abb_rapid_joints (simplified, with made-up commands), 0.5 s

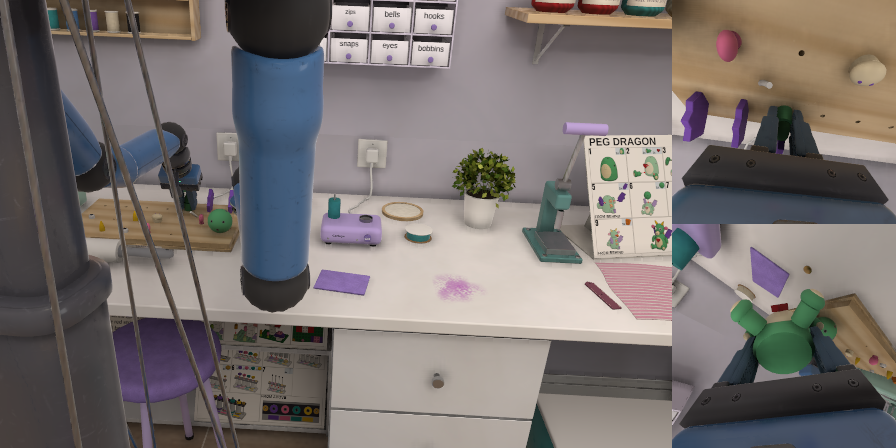R joints -28 2 100 -7 -45 -37, 580 26 124, 78 31 -54, -62 51 -60, 72. L joints 3 30 60 -4 -65 10, 700 264 42, 41 9 -91, -21 98 0, 21. Torso joints 676. Base. Camera -530 -437 626, 88 21 -42, 25 -97 4
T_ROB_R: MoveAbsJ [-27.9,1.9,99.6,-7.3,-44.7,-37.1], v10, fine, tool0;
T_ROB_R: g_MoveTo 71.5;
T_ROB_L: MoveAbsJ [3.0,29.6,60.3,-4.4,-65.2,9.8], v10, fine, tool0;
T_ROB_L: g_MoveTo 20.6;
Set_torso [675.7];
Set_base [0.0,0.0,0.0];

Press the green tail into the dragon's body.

T_ROB_R: MoveAbsJ [-28.0,1.8,99.8,-7.4,-44.5,-37.0], v10, fine, tool0;
T_ROB_R: g_MoveTo 61.5;
T_ROB_L: MoveAbsJ [3.0,28.9,66.5,-3.6,-71.1,9.9], v60, fine, tool0;
T_ROB_L: g_MoveTo 0.0;
Set_base [-0.1,0.0,0.0];
